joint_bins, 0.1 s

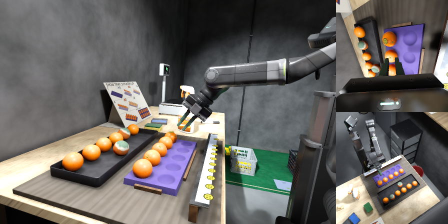R joints 99 14 83 10 50 -108, -54 -519 127, 5 -56 -82, -7 82 -57, 16. Torso joints 285. Base. Camera 628 -317 319, -91 -36 -19, -37 93 5

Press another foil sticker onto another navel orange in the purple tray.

123 137 116 123 135 135 37 128 128 128 128
